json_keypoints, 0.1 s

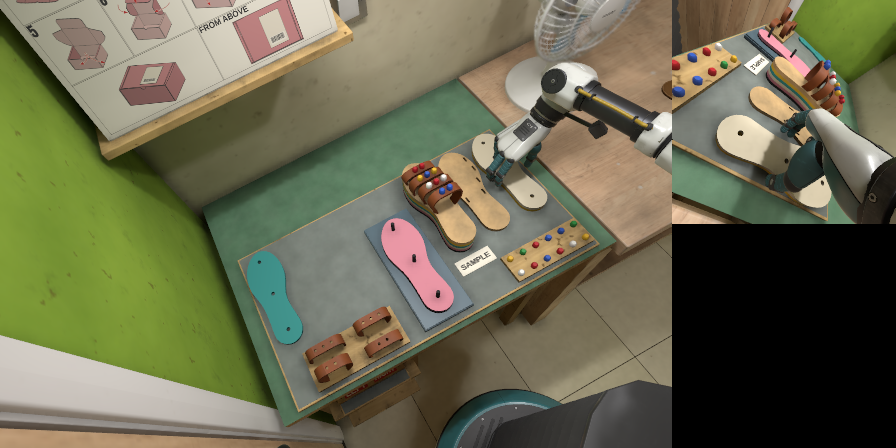R 372 -561 44, 0 2 -100, 57 82 2, 71, tips 15 4 124, 23 90 126, 6 90 125, -9 41 66, -21 39 59. Base. Camera 332 61 896, 36 -34 -87, -86 -48 -17
{"arm": {"points": [371.4, -563.1, 163.6, 346.1, -598.2, 42.9, 397.8, -523.6, 44.5], "thumb": [14.9, 3.9, 124.4], "index": [23.4, 89.7, 125.6], "middle": [6.3, 89.7, 125.4], "ring": [-9.5, 40.6, 66.1], "little": [-20.9, 39.3, 59.4]}, "base": [0.0, 0.0, 0.000]}

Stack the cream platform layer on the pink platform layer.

{"arm": {"points": [371.6, -563.3, 152.5, 348.7, -595.2, 31.9, 395.4, -527.8, 33.1], "thumb": [14.8, 8.3, 124.3], "index": [23.4, 86.3, 125.6], "middle": [6.4, 85.4, 125.4], "little": [-20.7, 39.2, 59.4]}}
